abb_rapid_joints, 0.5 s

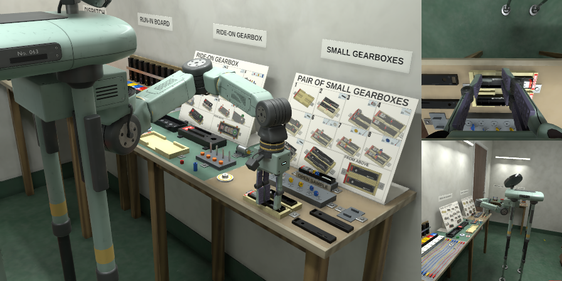R joints -18 102 88 121 79 85 77, 524 -287 38, 0 -1 -100, 0 100 -1, 38. Torso joints 609. Base. Camera -265 -985 628, 59 71 -37, 77 -64 -1
MoveAbsJ [-17.8,101.8,87.6,121.1,79.0,85.3,76.7], vmax, fine, tool0;
g_MoveTo 38.5;
Set_torso [608.6];
Set_base [0.0,0.0,0.0];

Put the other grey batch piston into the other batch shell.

MoveAbsJ [-16.4,103.6,85.0,119.0,75.8,87.6,77.1], vmax, fine, tool0;
g_MoveTo 38.4;
Set_base [0.0,0.1,0.0];
